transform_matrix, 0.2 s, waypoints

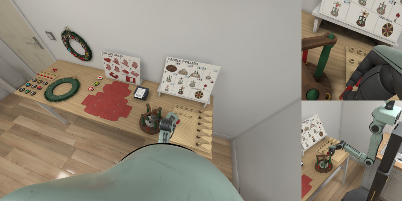R 529 30 107, 7 15 -99, 93 -37 1, 0, tips 20 42 148, 22 67 150, 8 54 76, -13 51 67. Base. Camera 100 22 936, 57 18 -80, 30 -95 0
matrix: 0.361 0.930 0.072 0.529 0.918 -0.368 0.148 0.030 0.165 0.013 -0.986 0.107; gripper: 0.000; thumb: 0.020 0.042 0.148; index: 0.022 0.067 0.150; middle: 0.008 0.054 0.076; ring: -0.013 0.051 0.067
base: 0.000 0.000 0.000

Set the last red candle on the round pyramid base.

matrix: 0.272 0.961 0.055 0.532 0.947 -0.278 0.163 0.060 0.172 0.008 -0.985 0.103; thumb: 0.021 0.056 0.144; index: 0.024 0.053 0.145
